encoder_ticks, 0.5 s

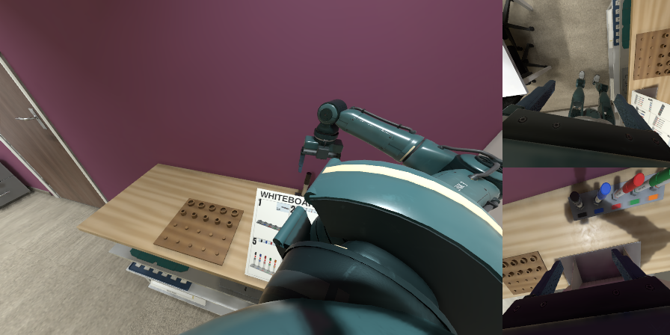R joints 104 121 -94 110 86 -100 56, 197 -583 270, 1 0 -100, -93 -38 -1, 90. L joints 125 38 -97 105 -60 97 -113, 393 140 442, 0 0 -100, 0 -100 0, 110. Torso joints 485. Base. Head -52 36. Camera 83 -69 629, 50 -64 -59, -79 -62 0
3233,3430,983,3301,3025,910,2688,90,3470,2485,939,3246,1366,3150,763,110,485,0,0,2048,1457,2458

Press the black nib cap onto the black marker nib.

3232,3432,985,3307,3031,906,2692,90,3470,2485,940,3246,1367,3150,763,110,485,0,0,2048,1457,2458
